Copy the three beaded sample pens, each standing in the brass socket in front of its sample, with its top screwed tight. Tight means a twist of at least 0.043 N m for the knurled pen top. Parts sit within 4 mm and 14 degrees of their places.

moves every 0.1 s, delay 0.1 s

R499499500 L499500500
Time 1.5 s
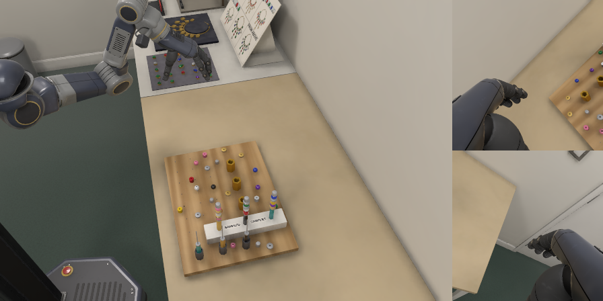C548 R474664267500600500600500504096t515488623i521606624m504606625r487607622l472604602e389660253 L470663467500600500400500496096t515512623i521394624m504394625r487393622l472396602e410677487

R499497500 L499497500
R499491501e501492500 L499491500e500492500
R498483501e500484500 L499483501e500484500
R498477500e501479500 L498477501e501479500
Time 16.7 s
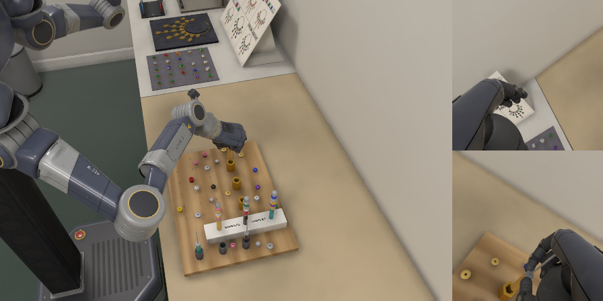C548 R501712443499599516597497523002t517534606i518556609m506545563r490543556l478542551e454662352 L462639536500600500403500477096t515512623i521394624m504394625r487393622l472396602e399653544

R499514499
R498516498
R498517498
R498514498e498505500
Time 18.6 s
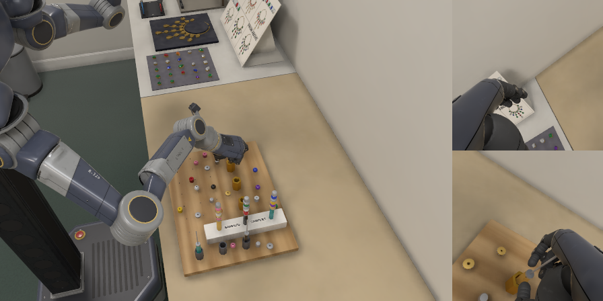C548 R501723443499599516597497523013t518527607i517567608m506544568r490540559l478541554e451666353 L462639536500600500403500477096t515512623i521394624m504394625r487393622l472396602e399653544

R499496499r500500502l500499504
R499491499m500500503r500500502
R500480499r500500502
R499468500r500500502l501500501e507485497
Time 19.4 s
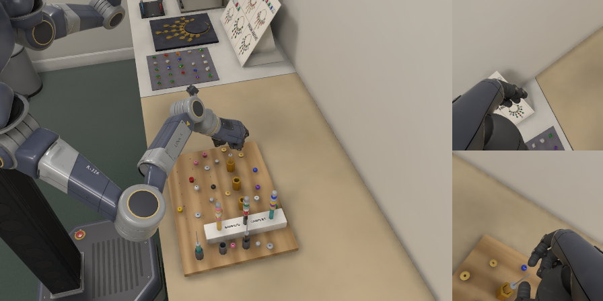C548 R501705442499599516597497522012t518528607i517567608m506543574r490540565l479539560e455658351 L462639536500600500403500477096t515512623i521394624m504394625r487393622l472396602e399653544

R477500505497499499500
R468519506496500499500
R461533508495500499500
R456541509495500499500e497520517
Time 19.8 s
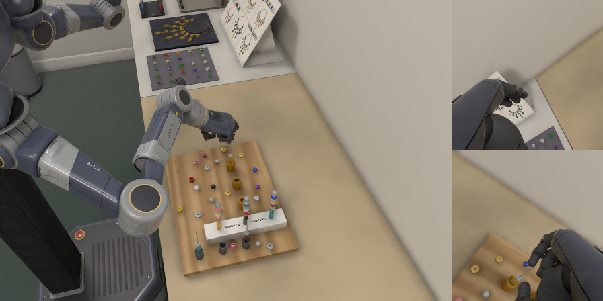C548 R489706445501599511597497523012t518528607i517567608m506543574r490540566l479539560e455660354 L462639536500600500403500477096t515512623i521394624m504394625r487393622l472396602e399653544

R459544508495500499500e496520518
R470545506496500499500e494521516
R482539503e493518511
R492527501499500500500
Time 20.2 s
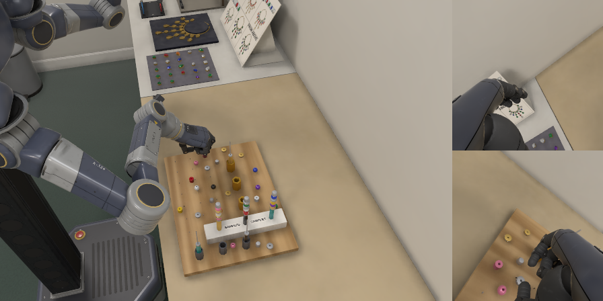C548 R474725448502600505597497523012t518528607i517567608m506543574r490540566l479539560e453669361 L461639536500600500403500477096t515512623i521394624m504394625r487393622l472396602e399653544

R498514499
R499505499
hold
hold
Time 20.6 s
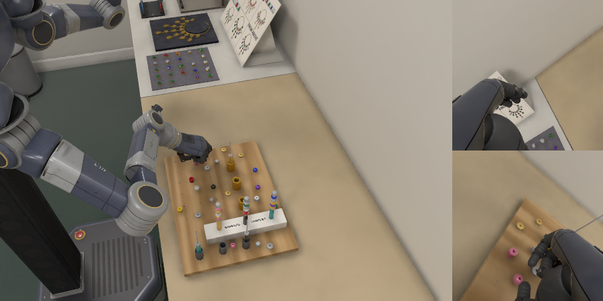C548 R473731448502600504597497523012t518528607i517567608m506543574r490540566l479539560e452671361 L462639536500600500403500477096t515512623i521394624m504394625r487393622l472396602e399653544

hold
R500503499
R500508499
R499513499
R500516498
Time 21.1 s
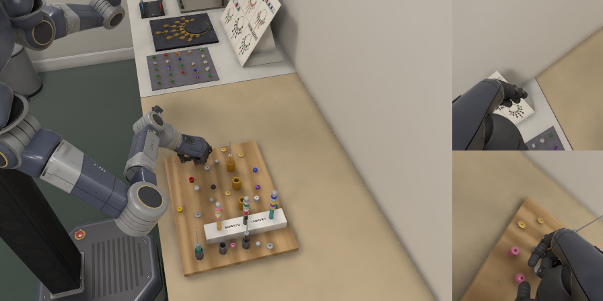C548 R473733448502600504597497523012t518528607i517567608m506543574r490540566l479539560e451671361 L462639536500600500403500477096t515512623i521394624m504394625r487393622l472396602e399653544

R499514499501500500500
R499509499e499501501
hold
hold
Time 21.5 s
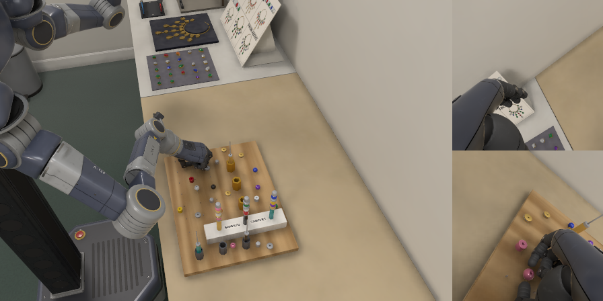C548 R473739448502600505597497523012t518528606i517567608m506543574r490540566l479539560e450673361 L462639536500600500403500477096t515512623i521394624m504394625r487393622l472396602e399653544

hold
Rt500505500i501495500
hold
Ri501495500
Ri500495500
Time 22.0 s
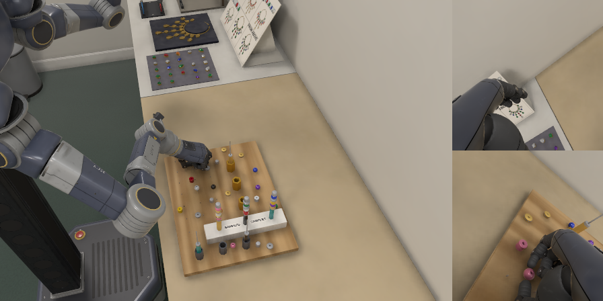C548 R473739448502600505597497523008t518531606i518563608m506543574r490540566l479539560e450673361 L462639536500600500403500477096t515512623i521394624m504394625r487393622l472396602e399653544

R500498499i500495500
R500493499t500499500i500499499
R500484499t500500499i500499498r500500499l500500499
R500473499t500502498i500498498m500500497r500500497l500500497
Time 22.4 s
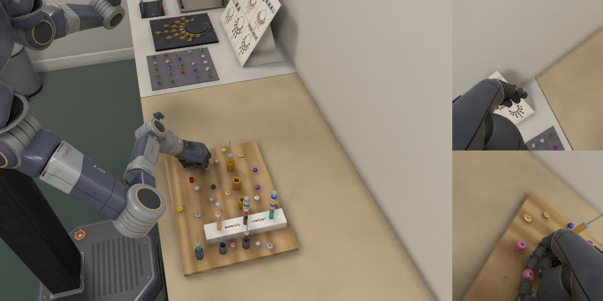C548 R473738448502600505597497523005t517532607i518559608m506543574r490540566l479539560e450673361 L462639536500600500403500477096t515512623i521394624m504394625r487393622l472396602e399653544

R505460498l501500497e510483497
R512449496t500503499i500496499m500500497r500500497e514475496
R523446494m500500497r500500497l501501497e513472494
R535450491m500500497e510473492
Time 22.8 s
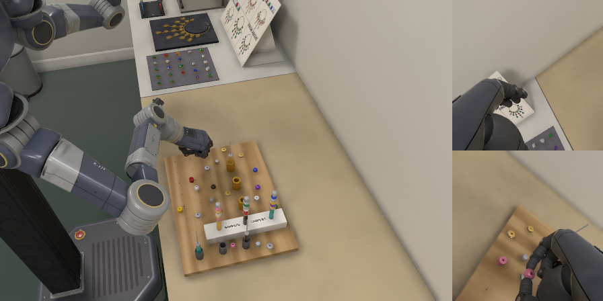C548 R476721447502600505597496523004t518533605i518559607m506544571r490540563l479539557e454666359 L462639536500600500403500477096t515512623i521394624m504394625r487393622l472396602e399653544

R542459490t501503499i501496499m500500497r500500497e508475492
R544470489m500500497l500500498e506479494
R537479490m500500497r500501498l500501498e504485496
R525487494e502492498
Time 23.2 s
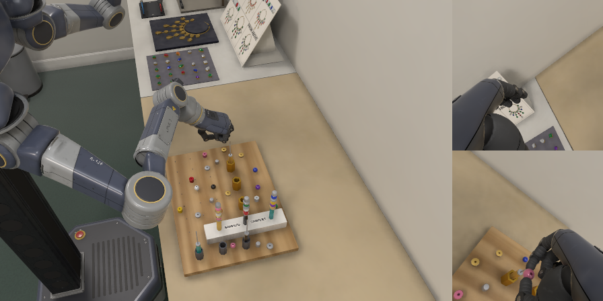C548 R494703444502600504597497523003t518533606i518559608m506544567r490540560l479540554e458655356 L462639536500600500403500477096t515512623i521394624m504394625r487393622l472396602e399653544

R513493497e501497501
Rt499502499m500501499r499501499l500501499e501498501
R499499499
hold
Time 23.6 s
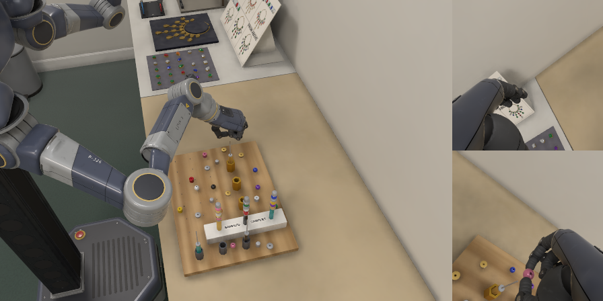C548 R501699442502600505597497523003t518533606i519559608m507544565r490541558l479541553e459652355 L462639536500600500403500477096t515512623i521394624m504394625r487393622l472396602e399653544

hold
R499500499
hold
R499501498
hold
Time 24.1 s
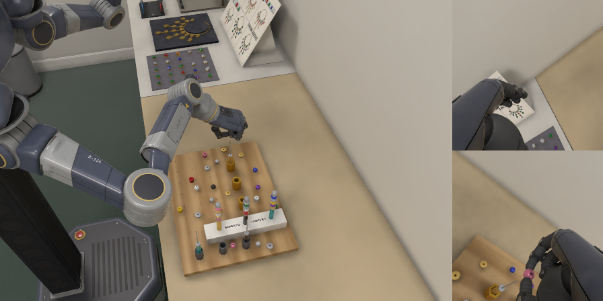C548 R501699442502600505597497523003t517533606i519559608m506545565r490542558l478542552e459652355 L462639536500600500403500477096t515512623i521394624m504394625r487393622l472396602e399653544

hold
hold
R498505499
R498511499
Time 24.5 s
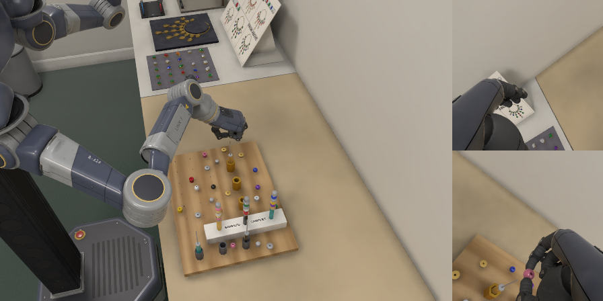C548 R501700442502600505597497523003t517533606i519559608m506545565r490542558l478542552e458652355 L462639536500600500403500477096t515512623i521394624m504394625r487393622l472396602e399653544

R498512499
R499510499
R499509499
R499509499
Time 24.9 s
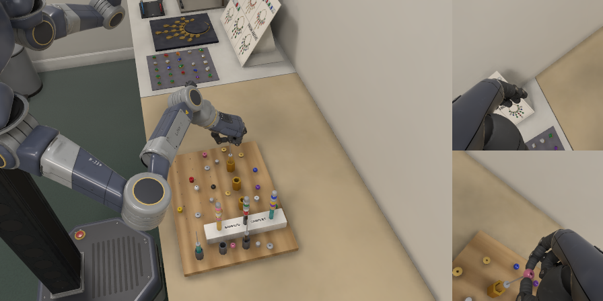C548 R501705442502600505597497523003t517533606i519559608m506545565r490542558l478542552e458655355 L462639536500600500403500477096t515512623i521394624m504394625r487393622l472396602e399653544

R499515500
R499521500e498507503
R499524499
R500524499t501502499r500501500
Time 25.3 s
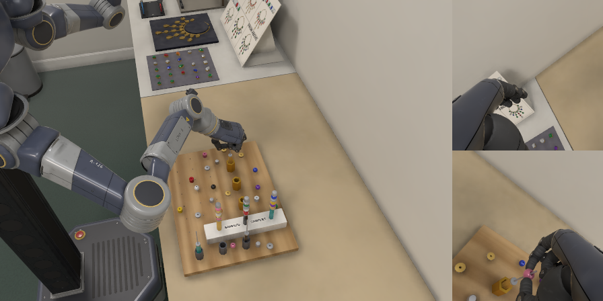C548 R501713442502600505597497523003t517533606i519559608m506545565r490542558l478542552e457658356 L462639536500600500403500477096t515512623i521394624m504394625r487393622l472396602e399653544

R500519499
R499512499
R499505500
hold
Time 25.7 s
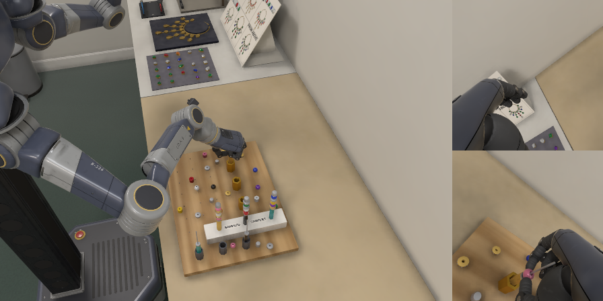C548 R501721442502600505597497523004t518533606i519559608m506545565r490542558l478541552e455662356 L462639536500600500403500477096t515512623i521394624m504394625r487393622l472396602e399653544

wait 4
R499499499
hold
hold
Rt500501499i500498499
R499499499t501500500i500499500
Rt500498500i500502500
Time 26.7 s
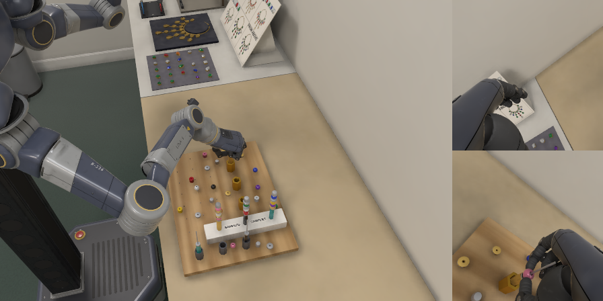C548 R501720442502600505597497523004t518533606i518559608m506545565r490542558l478541552e455663356 L462639536500600500403500477096t515512623i521394624m504394625r487393622l472396602e399653544

Rt500497500i500503500
Rt500495501i500504499
Rt499494501i499506499m500499502r500500502l500499502
Rt499497500m500499505l500498504
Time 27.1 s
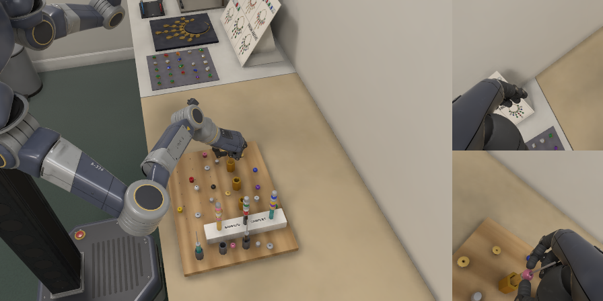C548 R501720442502600505597497523011t518528607i518564608m506544565r490542558l478541552e455663356 L462639536500600500403500477096t515512623i521394624m504394625r487393622l472396602e399653544

Ri499503500m500499507r500497504l500499503
Rm500500506r500498504l500500503
Rm500500505r500500502l500500503
R499497499r500500502l500500502
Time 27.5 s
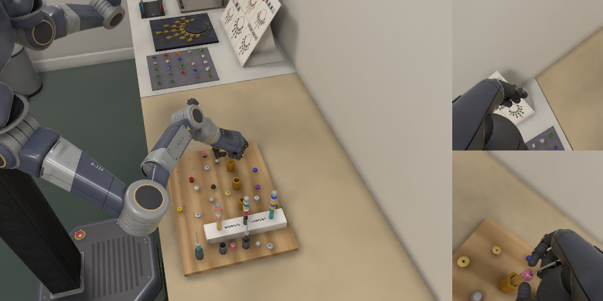C548 R501720442502600505597497523013t517527607i517567608m506543572r490540562l478540556e455663356 L462639536500600500403500477096t515512623i521394624m504394625r487393622l472396602e399653544

R499492499r500500502l501500502
R499483499r500499503l501500501
R499474499r500500502e506486500
R500468499r500500502l500499501e508481500
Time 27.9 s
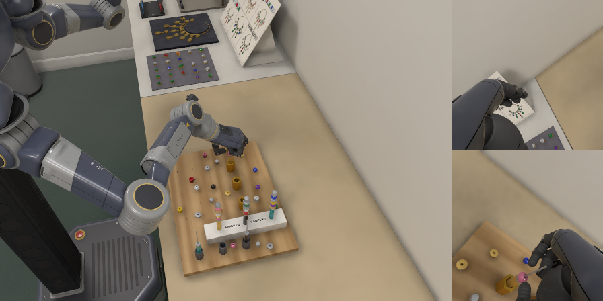C548 R501715442502600505597497523013t517527606i517567608m506543574r490540565l479540559e455661356 L462639536500600500403500477096t515512623i521394624m504394625r487393622l472396602e399653544

R500465500500499500500e507482500
R501471502500494500500e505484498
R503481505500485500500e502489496
R506492509500476501500l501500500e501492496
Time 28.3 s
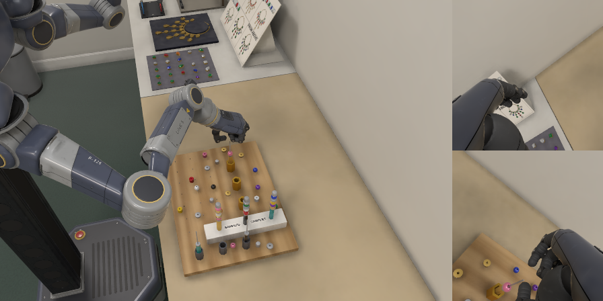C548 R501702443502600505595497530013t517527606i517567608m506543574r490540566l478539559e458653355 L462639536500600500403500477096t515512623i521394624m504394625r487393622l472396602e399653544

R508499513500467501500e501493497
R509502514500462500500e503491501
R510502514501463499500e504494507
R509501514501465499500
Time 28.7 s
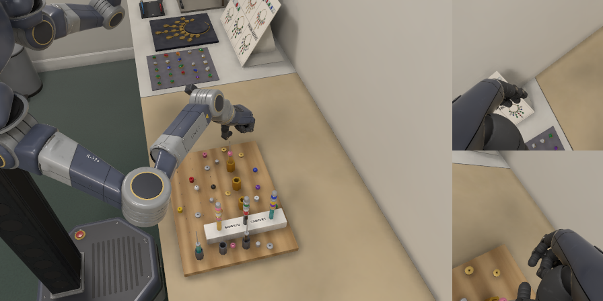C548 R506702450499600504563498577013t517527606i517567608m506543574r490540566l479539559e459649355 L462639536500600500403500477096t515512623i521394624m504394625r487393622l472396602e399653544

R509502514501466500500
R509504514500465500500
R506508511500470500500
R503514508501479499500
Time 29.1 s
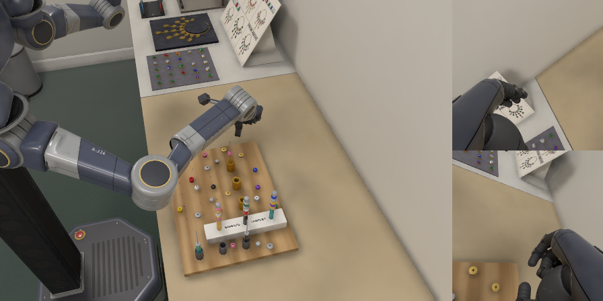C548 R510704456496600503518498598013t517527606i517567608m506543574r490540566l479539559e461653368 L462639536500600500403500477096t515512623i521394624m504394625r487393622l472396602e399653544

R501527503501489499500
R499540500e496517514
R499545499e495518513
R499543498e495518514
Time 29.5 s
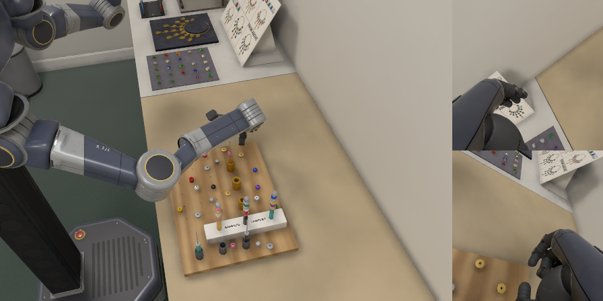C548 R510717457496600503509497600013t517527606i517567608m506543574r490540566l479539559e460658373 L462639536500600500403500477096t515512623i521394624m504394625r487393622l472396602e399653544

R499533499
R499521499
R498510499
hold
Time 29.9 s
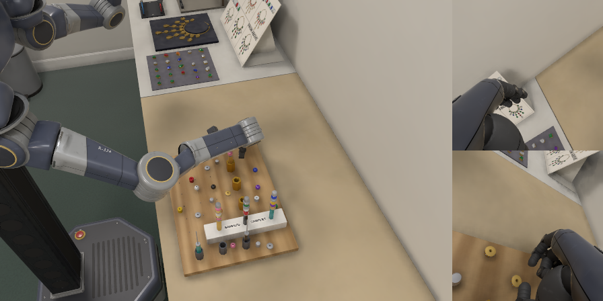C548 R510731457497600503509497600013t517527606i517567608m506543574r490540566l479539559e457664377 L462639536500600500403500477096t515512623i521394624m504394625r487393622l472396602e399653544

R499499499
hold
hold
R499502499
R499506499500499500500
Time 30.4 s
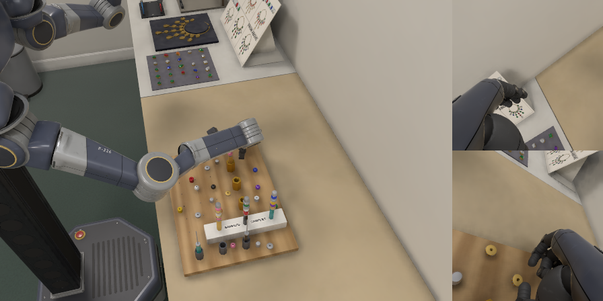C548 R510731457497600503509497600013t517527606i517567608m506543574r490540566l479539559e457664378 L462639536500600500403500477096t515512623i521394624m504394625r487393622l472396602e399653544

R499511499
R500516499
R500515498
R499510499
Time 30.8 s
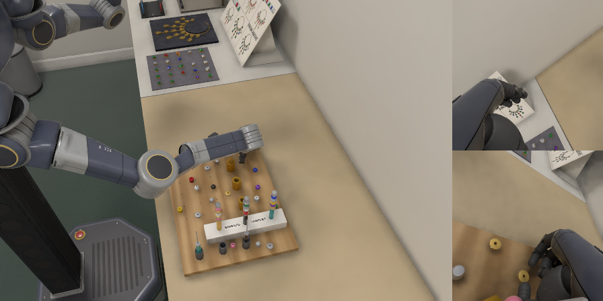C548 R511738457496600503508497600013t517527606i517567608m506543574r490540566l479539559e456667382 L462639536500600500403500477096t515512623i521394624m504394625r487393622l472396602e399653544

R498505499
hold
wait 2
Rt501505500i501495500
hold
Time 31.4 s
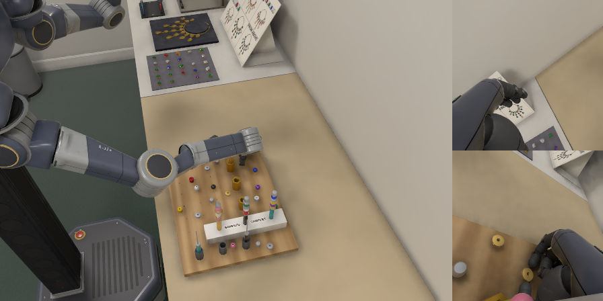C548 R511739457497600503508497600013t517527606i517567608m506543574r490540566l479539559e456667382 L462639536500600500403500477096t515512623i521394624m504394625r487393622l472396602e399653544

hold
Ri500495500
R499499499i500495500
R499495498t500498501i499500500
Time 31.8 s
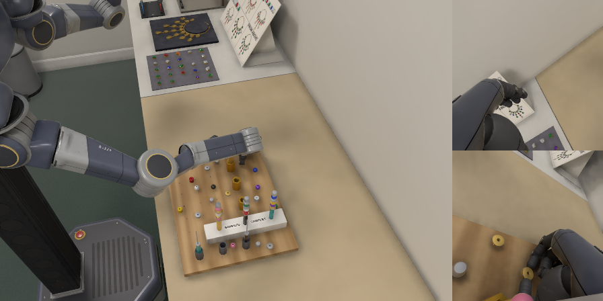C548 R511739457497600503508497600006t518532606i518562608m506543574r490540566l479539559e456667382 L462639536500600500403500477096t515512623i521394624m504394625r487393622l472396602e399653544

R499489498t500500499i500499499m500500499r500500499l500500499
R499479499t500502498i500498498m500500497r500500497l500500497
R498469499e506487487
R498456497t500503499i500496499m500500497r500500497e508481483
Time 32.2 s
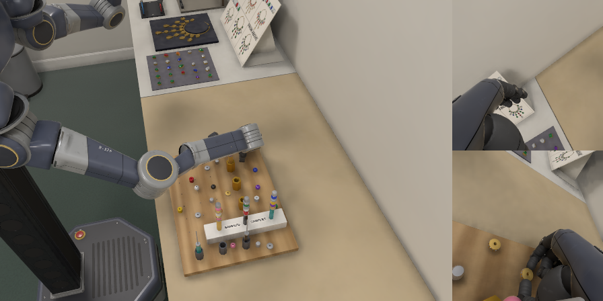C548 R511734457497600503508497600006t518531606i518560607m507543573r490540565l479539558e457666380 L462639536500600500403500477096t515512623i521394624m504394625r487393622l472396602e399653544

R496447494i501496499m500500497r500500497l501501498e508479479
R491444487m500500497l501501498e506479472
R486448480i501495498m500500497r500500497l501501498e502482468
R483460474t500502499m500500497r500500497l500500498e497487466
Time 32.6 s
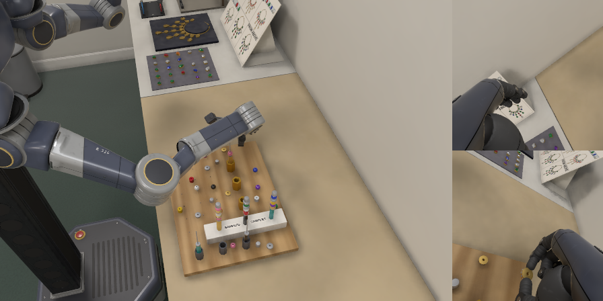C548 R509713454497600503508497600004t518533606i518560608m507543569r490540562l479540555e460657369 L462639536500600500403500477096t515512623i521394624m504394625r487393622l472396602e399653544

R482473473e494493469
R486484480m500501498r500501498l500501498e494496478
R491492488
R495498494
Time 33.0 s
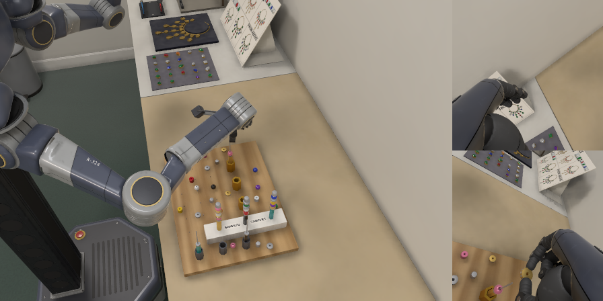C548 R502699444497600503508497600004t518533606i518560608m507544566r490540559l479540553e458653355 L461639536500600500403500477096t515512623i521394624m504394625r487393622l472396602e399653544

Rm500500499r500501499
hold
R499499500
hold
hold
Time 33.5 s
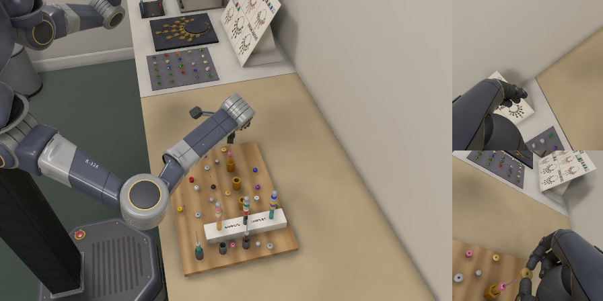C548 R501699443497600503508497600004t518533606i518560608m507544565r490542558l479541552e458653353 L462639536500600500403500477096t515512623i521394624m504394625r487393622l472396602e399653544

R499504499
R499510498501500500500
R499512498
R499509498
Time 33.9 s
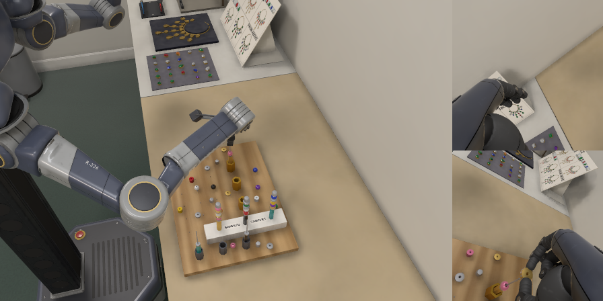C548 R501702443496600504508496600004t518533606i518560608m507544565r490542558l479541552e457654353 L462639536500600500403500477096t515512623i521394624m504394625r487393622l472396602e399653544

R499507499
R499504499
R499502500
R499502500
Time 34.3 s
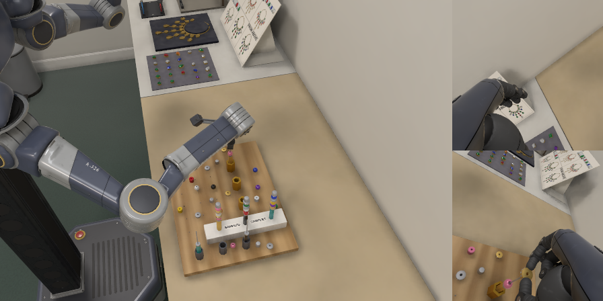C548 R501705443496600504508496600004t518533606i518560608m507544565r490542558l479541552e456656353 L462639536500600500403500477096t515512623i521394624m504394625r487393622l472396602e399653544

R499505499
R499509499
R499516500
R499522500e499508505
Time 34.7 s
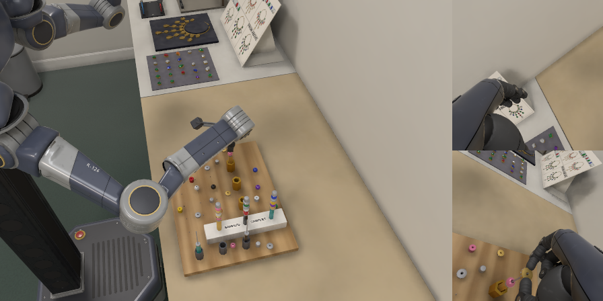C548 R501708443497600504508496600004t518533606i518560608m507544565r490542558l479541552e456658354 L462639536500600500403500477096t515512623i521394624m504394625r487393622l472396602e399653544

R499521499
R499515499
R499508499
hold
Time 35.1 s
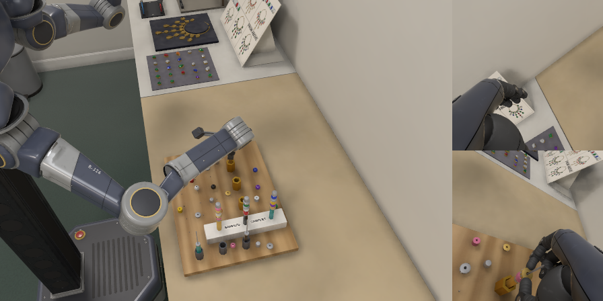C548 R501717443496600504508496600004t518533606i518560608m507544565r490542558l479541552e455661355 L462639536500600500403500477096t515512623i521394624m504394625r487393622l472396602e399653544

R499499500
hold
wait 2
Rt500501499i501497498
Rt500501500i500499500
